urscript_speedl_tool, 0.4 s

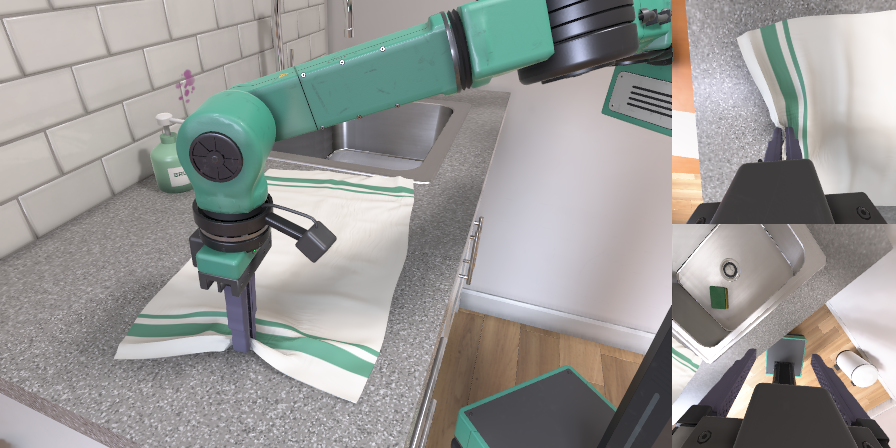R 351 134 986, 0 100 0, 93 0 37, 80. L -107 357 340, -8 100 3, 24 -1 97, 5. Camera 1284, -1 53 85, 100 2 0

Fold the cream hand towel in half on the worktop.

speedl(in_tool([0.001, 0.001, 0.000, 0.00, 0.00, 0.00]), a=5) # right
rq_move(0) # right
speedl(in_tool([0.007, 0.165, -0.089, 0.00, -0.18, 0.00]), a=5) # left
rq_move(234) # left
